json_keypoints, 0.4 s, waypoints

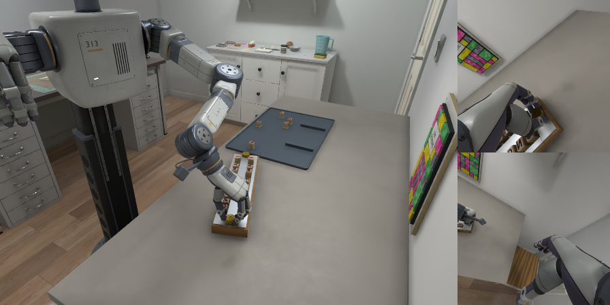R 469 -328 1262, 0 0 -100, 100 0 0, 96, tips 15 -12 123, 21 106 124, 4 106 125, -13 107 122, -28 104 102. L 648 3 911, 0 0 -100, -93 -37 0, 16, tips 23 -31 124, 24 -62 125, 6 -60 124, -10 -43 56, -22 -42 51. Base. Camera 1028 -415 1434, -59 63 -50, 73 69 1
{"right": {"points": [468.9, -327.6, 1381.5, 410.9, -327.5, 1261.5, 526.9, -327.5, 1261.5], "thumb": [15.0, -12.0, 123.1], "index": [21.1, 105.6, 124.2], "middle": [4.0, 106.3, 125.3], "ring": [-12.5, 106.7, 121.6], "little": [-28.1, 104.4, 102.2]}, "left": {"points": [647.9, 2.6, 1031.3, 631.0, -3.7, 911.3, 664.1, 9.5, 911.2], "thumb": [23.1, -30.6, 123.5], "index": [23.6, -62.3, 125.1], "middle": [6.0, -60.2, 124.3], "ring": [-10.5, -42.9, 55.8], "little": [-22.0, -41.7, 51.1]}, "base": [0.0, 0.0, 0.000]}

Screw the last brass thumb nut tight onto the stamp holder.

{"right": {"points": [469.3, -327.9, 1381.4, 411.3, -327.9, 1261.4, 527.3, -327.9, 1261.4]}, "left": {"points": [647.8, 2.3, 1031.3, 637.7, -0.8, 911.3, 657.1, 6.0, 911.3], "thumb": [13.0, -57.6, 112.5], "index": [21.5, -48.1, 120.0], "middle": [5.4, -50.1, 119.5], "ring": [-10.7, -43.2, 55.6], "little": [-21.3, -40.9, 51.4]}, "base": [0.0, 0.1, 0.000]}
